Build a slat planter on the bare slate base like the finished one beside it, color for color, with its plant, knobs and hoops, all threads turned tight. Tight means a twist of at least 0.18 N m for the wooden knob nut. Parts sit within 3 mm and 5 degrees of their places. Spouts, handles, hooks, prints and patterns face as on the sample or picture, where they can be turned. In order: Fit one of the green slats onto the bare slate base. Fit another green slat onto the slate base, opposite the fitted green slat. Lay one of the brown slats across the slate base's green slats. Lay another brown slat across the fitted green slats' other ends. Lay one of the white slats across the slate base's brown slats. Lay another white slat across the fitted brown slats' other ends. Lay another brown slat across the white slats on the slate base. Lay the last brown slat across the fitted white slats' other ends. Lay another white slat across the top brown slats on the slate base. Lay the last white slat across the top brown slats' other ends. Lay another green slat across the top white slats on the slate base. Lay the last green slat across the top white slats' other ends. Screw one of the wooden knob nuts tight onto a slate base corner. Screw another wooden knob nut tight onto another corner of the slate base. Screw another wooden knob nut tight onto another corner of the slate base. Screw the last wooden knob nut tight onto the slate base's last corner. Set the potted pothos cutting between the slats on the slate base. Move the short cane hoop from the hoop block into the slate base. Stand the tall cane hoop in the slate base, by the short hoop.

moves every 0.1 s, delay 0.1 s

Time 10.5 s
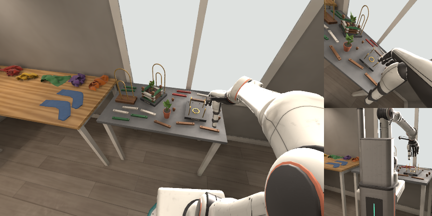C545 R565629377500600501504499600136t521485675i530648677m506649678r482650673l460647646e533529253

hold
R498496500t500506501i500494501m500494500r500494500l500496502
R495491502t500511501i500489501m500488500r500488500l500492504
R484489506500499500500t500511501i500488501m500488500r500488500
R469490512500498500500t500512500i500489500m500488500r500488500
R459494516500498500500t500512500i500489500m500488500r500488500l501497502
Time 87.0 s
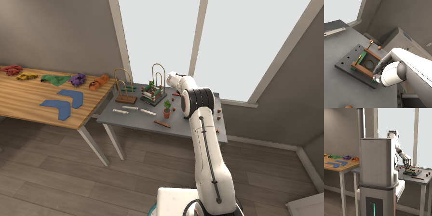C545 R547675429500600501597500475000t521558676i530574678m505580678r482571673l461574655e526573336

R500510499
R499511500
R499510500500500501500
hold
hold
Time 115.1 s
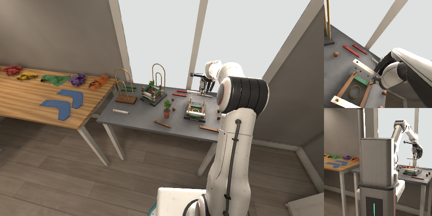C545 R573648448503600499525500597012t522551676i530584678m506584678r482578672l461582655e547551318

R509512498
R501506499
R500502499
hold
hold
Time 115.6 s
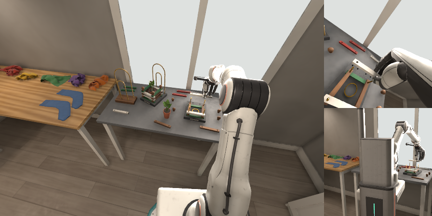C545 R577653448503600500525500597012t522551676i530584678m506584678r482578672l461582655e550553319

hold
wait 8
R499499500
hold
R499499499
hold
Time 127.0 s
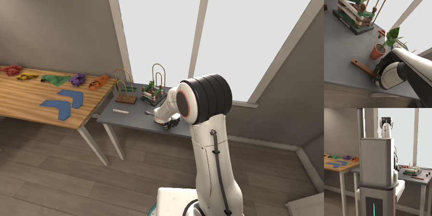C545 R505689402500600500543500590012t521549676i529583678m505583678r482577673l461580655e518545308

R502486498
R505474494
R510464489
R516458485500503500500
R520456483499506500500
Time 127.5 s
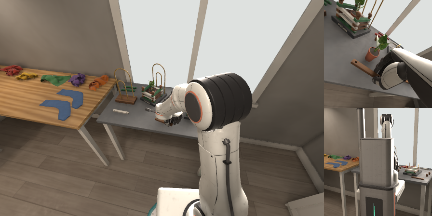C545 R507679399500600501543499590012t521549676i529583679m505583678r482577673l461580655e522539300

R522455484499509500500
R524455486499511500500
R526456489499514500500
R528456493499515500500
R530458497498517499500
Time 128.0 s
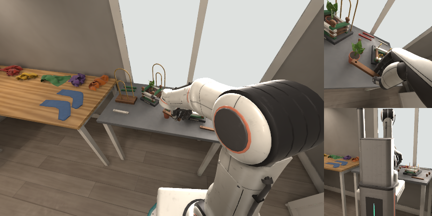C545 R519655392500600501559499581012t521549676i529583679m505583678r482577673l461580655e529531281

R532459501498519499500
R534462507498520499500
R537466512499522499500
R539473518499524499500
R540479524499526499500
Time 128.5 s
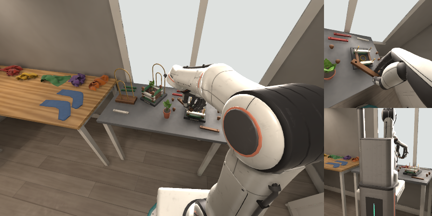C545 R537633395500600499584501554012t521549676i529583679m505583678r482577673l461580655e532531278

R541490529499526499500
R541500531499526499500
R540510532499526499500t502520494i500486495m501493497
R537519530499524499500
R534528527500522499500
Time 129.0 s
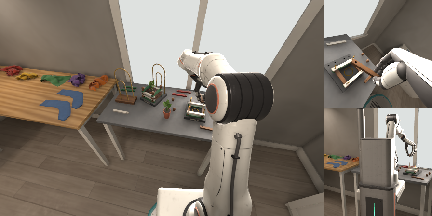C545 R558630410499600497600502509012t521549676i530583679m505583678r482577673l461580655e533540303

R530533523501519499500
R525536517501515499500
R519535512500511500500
R510526506
R505516501501501499500
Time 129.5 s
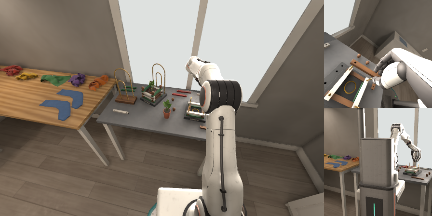C545 R573648421498600496597501475012t521549677i531582678m506583678r482577673l461580655e538558326

R501507499
hold
hold
hold
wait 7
R500503498501500499500
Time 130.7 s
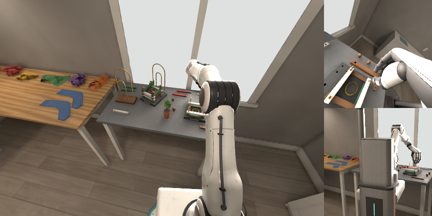C545 R574653422499600497597501475012t521549677i531582678m506583678r482577673l461580655e538560327

R499508497501500498500
R499509497501500498500
R500508498
R501507498
R500508498
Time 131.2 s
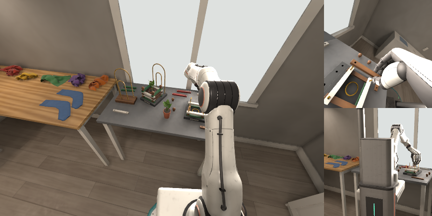C545 R574656421501600498597499475012t521549677i531582678m506583678r482577673l461580655e537560327

R500508499
R500506499
R501503499t503521493
hold
hold
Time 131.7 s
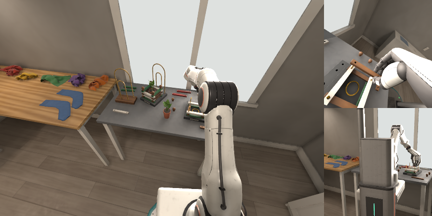C545 R574660421501600498597499475012t521549677i531582678m506583678r482577673l461580655e537561328

R500499499
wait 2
R500502499
R500507499
R500513499501500499500
R500516498502500499500
R500518498503500499500
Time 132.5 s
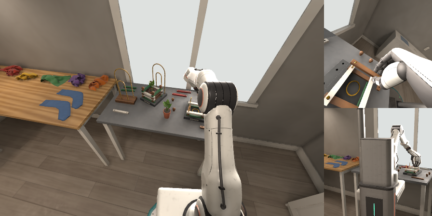C545 R574664421501600499597498475012t521549677i531583678m506583678r482577673l461580655e537562329

R500518498
R500513498502500500500
R500508499
hold
R500500499
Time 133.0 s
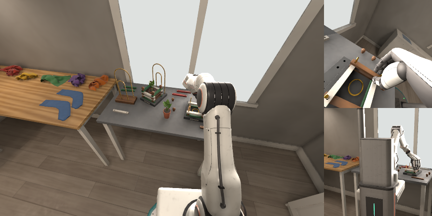C545 R574672421502600502597499475012t521549677i531583678m506583678r482577673l461580655e537563330

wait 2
Rm500492496
hold
R500500499
Rt504520494
hold
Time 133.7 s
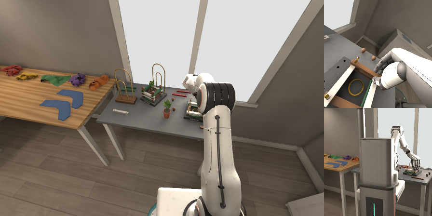C545 R574672421502600502597499475012t521549677i531582678m506583677r482577673l461580655e537563330

hold
Rt502510497i499493498m500496498
Rt499500500i500500501m500500501
Rt500499500i500501500m500501500r500501500l500501500
Rt500499500i500502500m500502500r500502500l500502500
Rt500498500i500502499m500502499r500503500l500503500
Rt500497500i500502500m500503500r500504500l500504500
Rt500494500i500505499m500505500r500510500l500510500
Rr500511500l500510500
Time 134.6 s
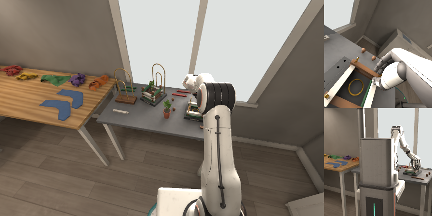C545 R574672421502600502597499475018t521547677i531586679m506586678r482580673l461583655e537563330

R500500499t501494500m500502500r500508500
Ri499501500
hold
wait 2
Rt501499501
R500496498
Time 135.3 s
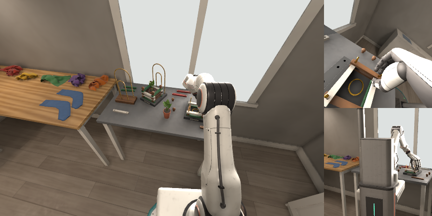C545 R574672421502600502597499475027t521542676i530590678m506590678r482591673l461593655e537563330

R499491498500501500500
R497485493500506500500t500501500
R492483484500513500500t499502500
R489488478500519500500
R489498475499524500500
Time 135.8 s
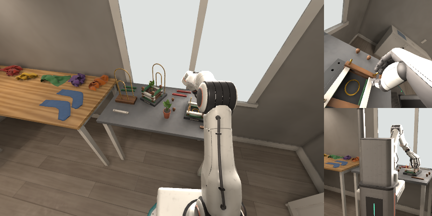C545 R572666417502600503592499461026t522542677i530590678m506590678r482591673l461593655e537561328

R492507475499526501500
R495510477499526501500
R497510479499527501500
R499511482499527501500
R501510485499526501500
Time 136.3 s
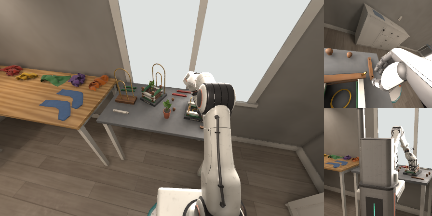C545 R568670404502600501563499422026t521543677i530590678m506590678r482591673l461593655e538565331

R502509487500526501500
R503508490500526501500
R504508493500526501500
R505507495500527501500
R504506497500526501500
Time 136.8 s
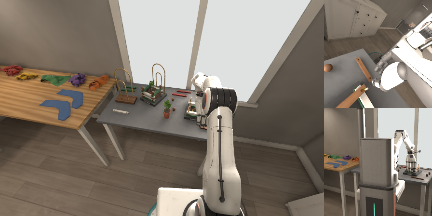C545 R569676399502600500517500401026t521543677i530590678m506590678r482591673l461593655e544572335

R504505500500524501500
R504506503501523501500
R503508503501518501500
R502510502500511501500
R500509501501505501500
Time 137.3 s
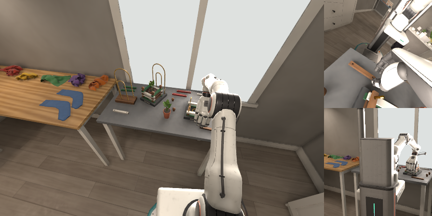C545 R571679400501600500478500403026t521543677i530590678m506590678r482591673l461593655e552580338

hold
hold
hold
R500499499500500500500
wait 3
R503503497
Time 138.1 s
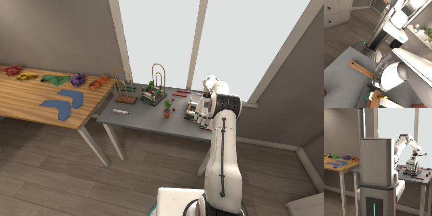C545 R571681400500600500473500404026t521543677i530590678m506590678r482591673l461593655e554582339

R506507494
R507512493
R506514494
R503514497
R501511498
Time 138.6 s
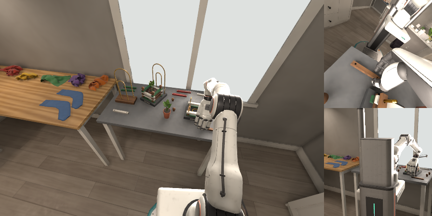C545 R574686398500600500473500404026t521543677i530590678m506590678r482591673l461593655e555582339

R500505499
hold
hold
Rt500505500i500496500m500495500r500494500l500495500
hold
Rt500506500i500495500m500495500r500494500l500495500
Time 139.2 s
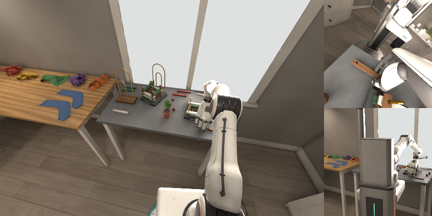C545 R574689398500600501473500404024t521544677i530589678m506589678r482590673l461592655e555584339

Rt500506499i500495500m500495500r500494500l500495500
Rt500506499i500495500m500495500r500494500l500495500
Rt500502499i500498500m500499500r500494500l500495500
Rt501509498i500497499m500499499r500498500
Rt502518495i500493497m500497498
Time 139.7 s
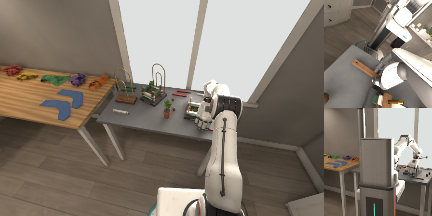C545 R574689398500600501473501404015t521547677i530584678m505583679r482579673l461583655e555583339

Rt502524492i500490496m501495497
Rm501494497
Rt502521493i499488496m501492497r500499500l500499500
hold
Ri499487496
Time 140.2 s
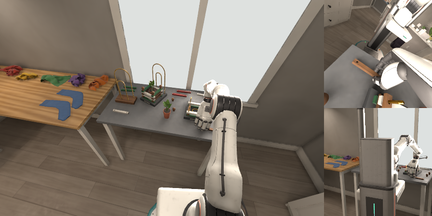C545 R574689398500600500473500404012t522551676i530584678m506584678r482579673l461582655e555584339

hold
hold
R500494499
R499486499500498500500
R497473502500491500500
R493464505500484500500
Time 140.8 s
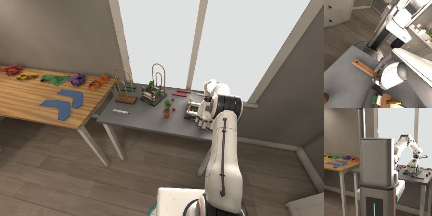C545 R574687398500600500474500403012t522550676i530584678m506584678r482578673l461581655e555582339

R490460509500478500500
R488460512500474500500
R487463514500474500500
R487466515499474499500
R487469516499473499500
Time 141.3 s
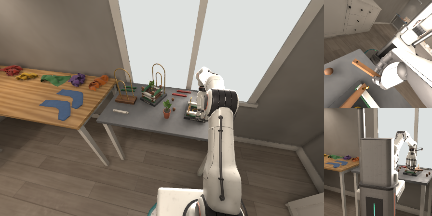C545 R569667404498600501515501401012t522550676i530584678m506584678r482578673l461581655e546574336

R486472516500474500500
R487475516500474500500
R487478517500473500500
R486482519500474500500
R486486520501474500500
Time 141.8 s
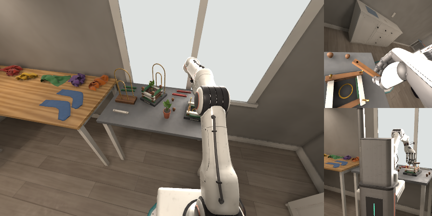C545 R562653412498600499558500419012t522550676i530584678m506584678r482578673l461581655e536570334

R485491522501474500500
R484494523501474500500
R485502522501476500500
R486507519501478500500
R491511513501485500500
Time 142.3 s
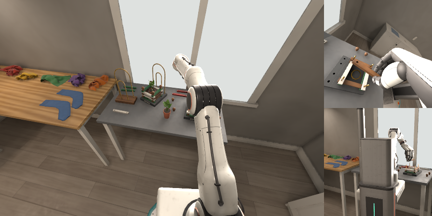C545 R553648425499600497592500461012t522550676i530584678m506584678r482578673l461581655e530568333

R495511506501493500500
R499508502501498501500
hold
R501498499501500500500
Rt502519494
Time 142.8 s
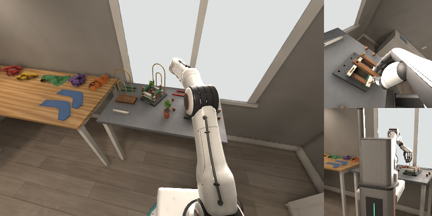C545 R550653429499600497597500475012t522550676i530584678m506584678r482578673l461581655e528569333

hold
R501500499
hold
hold
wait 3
R497501499500499499500
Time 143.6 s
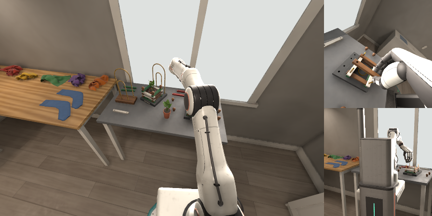C545 R550653429499600498597500475012t522550676i530584678m506584678r482578673l461581655e528568333

R495504499500497498500
R494506499500497498500
R495506499500498499500
R497506498
R500506499
